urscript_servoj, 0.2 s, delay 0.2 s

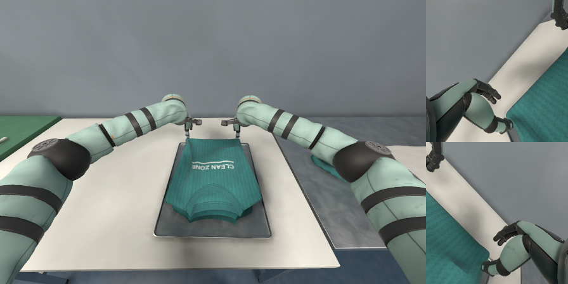R joints 88 38 -65 70 73 -81 80, 699 -107 127, 5 0 -100, 100 -3 5, 44, tips 13 11 104, 18 67 105, 4 68 105. L joints 90 38 -67 67 75 -75 73, 708 107 128, 5 0 -100, -100 3 -5, 43, tips 13 -11 105, 18 -67 106, 3 -67 105. Torso joints 194. Base. Head 0 30. Camera 185 0 521, 75 0 -66, 0 -100 0
servoj([1.5386, 0.6659, -1.1273, 1.2253, 1.2789, -1.4105, 1.3949]) # right
rq_move(117) # right
set_thumb([0.013, 0.011, 0.104]) # right
set_index([0.018, 0.067, 0.105]) # right
set_middle([0.004, 0.068, 0.105]) # right
servoj([1.5667, 0.6688, -1.1696, 1.1720, 1.3175, -1.3130, 1.2701]) # left
rq_move(118) # left
set_thumb([0.013, -0.011, 0.105]) # left
set_index([0.018, -0.067, 0.106]) # left
set_middle([0.003, -0.067, 0.105]) # left
set_torso([0.194])
set_base([0.000, 0.000, 0.0000])
set_head([-0.0022, 0.5244])

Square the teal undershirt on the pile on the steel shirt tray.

servoj([1.5211, 0.7010, -1.1190, 1.2706, 1.2775, -1.3859, 1.3566]) # right
rq_move(114) # right
set_index([0.018, 0.068, 0.105]) # right
servoj([1.5473, 0.7093, -1.1599, 1.2265, 1.3180, -1.2891, 1.2357]) # left
rq_move(115) # left
set_middle([0.003, -0.068, 0.105]) # left
